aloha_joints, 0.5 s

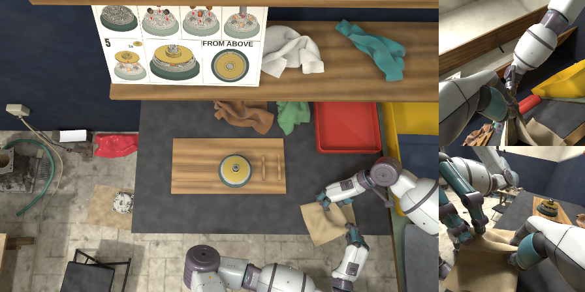R joints 95 34 -86 88 114 -71 -50, 618 -14 26, -34 -7 -94, -19 98 0, 0, tips 22 51 151, 29 70 154, 6 73 153. L joints 62 29 -89 131 -52 -93 79, 539 -64 108, 78 -5 -62, -62 4 -79, 0, tips 20 -48 154, 33 -60 154, 6 -63 154. Torso joints 453. Base. Camera 458 383 1209, 25 5 -97, 19 -98 0
[1.074, 0.507, -1.547, 2.292, -0.914, -1.618, 1.386, 0.00, 0.020, -0.048, 0.154, 0.033, -0.060, 0.154, 0.006, -0.063, 0.154, 1.652, 0.586, -1.509, 1.536, 1.991, -1.232, -0.867, 0.00, 0.022, 0.051, 0.151, 0.029, 0.070, 0.154, 0.006, 0.073, 0.153, 0.453, 0.000, 0.000, 0.000]

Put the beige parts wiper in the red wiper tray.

[1.074, 0.492, -1.538, 2.296, -0.912, -1.641, 1.365, 0.00, 0.024, -0.073, 0.145, 0.029, -0.047, 0.149, 0.006, -0.057, 0.151, 1.680, 0.615, -1.512, 1.580, 1.983, -1.209, -0.866, 0.00, 0.023, 0.065, 0.146, 0.029, 0.059, 0.149, 0.006, 0.068, 0.151, 0.453, 0.000, 0.000, 0.000]
